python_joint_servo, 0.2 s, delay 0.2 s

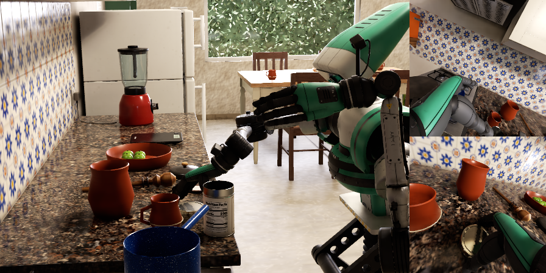R joints 83 32 -82 114 -146 94 -64, 530 -30 15, 23 25 -94, 84 -54 6, 96, tips 15 -12 123, 21 106 124, 4 106 125, -12 107 121, -28 104 102. L joints 31 52 52 140 83 -97 81, 353 310 353, 56 -70 -44, -82 -55 -17, 96, tips 15 12 123, 21 -106 124, 4 -106 125, -13 -107 122, -28 -104 102. Torso joints 224. Camera 596 1485 570, -7 -97 -23, -100 8 -2
right.servo_j([1.457, 0.562, -1.436, 1.988, -2.551, 1.638, -1.124])
right.gripper.move(0.096)
right.move_thumb(0.015, -0.012, 0.123)
right.move_index(0.021, 0.106, 0.124)
right.move_middle(0.004, 0.106, 0.125)
right.move_ring(-0.012, 0.107, 0.121)
right.move_little(-0.028, 0.104, 0.102)
left.servo_j([0.532, 0.900, 0.903, 2.446, 1.442, -1.701, 1.420])
left.gripper.move(0.096)
left.move_thumb(0.015, 0.012, 0.123)
left.move_index(0.021, -0.106, 0.124)
left.move_middle(0.004, -0.106, 0.125)
left.move_ring(-0.013, -0.107, 0.122)
left.move_little(-0.028, -0.104, 0.102)
torso.move(0.224)

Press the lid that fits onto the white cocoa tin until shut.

right.servo_j([1.456, 0.562, -1.437, 1.987, -2.549, 1.637, -1.124])
right.gripper.move(0.093)
right.move_thumb(0.015, -0.007, 0.124)
right.move_index(0.021, 0.101, 0.125)
right.move_middle(0.004, 0.101, 0.125)
right.move_ring(-0.013, 0.101, 0.121)
right.move_little(-0.028, 0.101, 0.104)
left.servo_j([0.532, 0.900, 0.902, 2.445, 1.442, -1.700, 1.419])
